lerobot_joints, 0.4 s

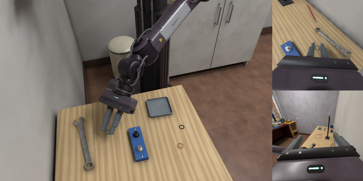R joints 6 30 -27 120 -31 -6 -148, 473 45 428, 48 87 -7, 88 -48 6, 110. L joints 5 18 -27 69 9 -21 -150, 587 230 54, 77 2 -64, 4 -100 1, 19. Torso joints 930. Camera 862 559 647, -56 -41 -72, -54 84 -7
{"right_j1.pos": 6.0, "right_j2.pos": 30.5, "right_j3.pos": -27.2, "right_j4.pos": 120.2, "right_j5.pos": -30.8, "right_j6.pos": -5.9, "right_j7.pos": -147.6, "right_grip.pos": 100, "left_j1.pos": 4.5, "left_j2.pos": 18.1, "left_j3.pos": -26.6, "left_j4.pos": 69.3, "left_j5.pos": 9.2, "left_j6.pos": -21.5, "left_j7.pos": -150.3, "left_grip.pos": 18, "t1.pos": 930.3}

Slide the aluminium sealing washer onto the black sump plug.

{"right_j1.pos": 6.1, "right_j2.pos": 30.4, "right_j3.pos": -27.2, "right_j4.pos": 120.0, "right_j5.pos": -30.8, "right_j6.pos": -5.9, "right_j7.pos": -147.6, "right_grip.pos": 100, "left_j1.pos": -4.1, "left_j2.pos": 22.7, "left_j3.pos": -21.2, "left_j4.pos": 78.3, "left_j5.pos": 11.1, "left_j6.pos": -23.9, "left_j7.pos": -147.8, "left_grip.pos": 14, "t1.pos": 930.1}
